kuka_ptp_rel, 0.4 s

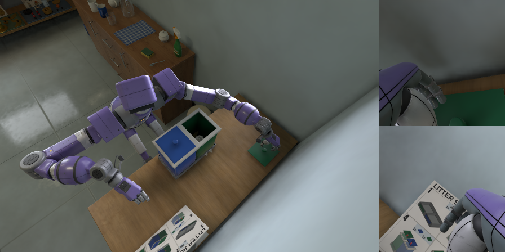R joints 82 98 -34 144 -115 48 -131, 446 -244 260, 38 11 -92, 89 24 39, 26, tips 15 19 124, 15 75 125, 7 43 74, -10 40 66. L joints 96 51 -49 56 47 -64 32, 666 493 79, 0 0 -100, -87 -50 0, 48, tips 15 -15 124, 21 -78 126, 4 -79 125, -13 -79 122. Torso joints 346. Base. Camera 663 -183 1145, -35 33 -88, 66 75 2

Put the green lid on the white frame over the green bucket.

R: PTP_REL {A1 0.03, A2 0.07, A3 0.00, A4 0.01, A5 0.05, A6 -0.05, A7 -0.01}
R: GRIP(26.1)
L: PTP_REL {A1 -3.34, A2 -1.49, A3 -0.36, A4 -2.74, A5 -0.74, A6 4.89, A7 0.57}
L: GRIP(38.3)
L: SET_thumb({thumb_x 0.0, thumb_y -5.2, thumb_z 0.0})
L: SET_index({index_x 0.0, index_y 5.0, index_z 0.0})
L: SET_middle({middle_x 0.0, middle_y 5.3, middle_z 0.0})
L: SET_ring({ring_x 0.0, ring_y 5.2, ring_z 0.0})
